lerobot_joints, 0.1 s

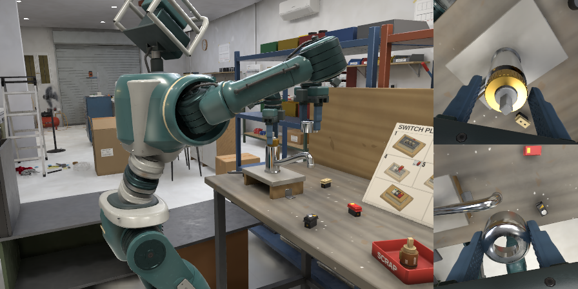R joints 121 46 -106 101 -68 93 -121, 445 -212 1080, 0 -1 -100, -10 -99 1, 54. L joints 93 15 -84 82 92 -97 -169, 485 21 997, 0 0 -100, 83 55 0, 60. Torso joints 379. Base. Camera -336 -986 1232, 49 85 -19, 87 -50 -3
{"right_j1.pos": 120.9, "right_j2.pos": 45.9, "right_j3.pos": -106.0, "right_j4.pos": 101.2, "right_j5.pos": -68.2, "right_j6.pos": 93.0, "right_j7.pos": -121.3, "right_grip.pos": 49, "left_j1.pos": 92.6, "left_j2.pos": 14.9, "left_j3.pos": -84.3, "left_j4.pos": 82.5, "left_j5.pos": 91.8, "left_j6.pos": -96.6, "left_j7.pos": -168.6, "left_grip.pos": 55, "t1.pos": 378.7, "forward.pos": 0.0, "left.pos": 0.0, "turn_left.pos": 0.0}

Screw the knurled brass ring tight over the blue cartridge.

{"right_j1.pos": 120.7, "right_j2.pos": 45.9, "right_j3.pos": -106.1, "right_j4.pos": 101.4, "right_j5.pos": -68.4, "right_j6.pos": 92.8, "right_j7.pos": -121.2, "right_grip.pos": 40, "left_j1.pos": 92.8, "left_j2.pos": 15.0, "left_j3.pos": -84.9, "left_j4.pos": 82.6, "left_j5.pos": 92.0, "left_j6.pos": -96.1, "left_j7.pos": -153.1, "left_grip.pos": 55, "t1.pos": 380.5, "forward.pos": 0.1, "left.pos": 0.0, "turn_left.pos": 0.0}
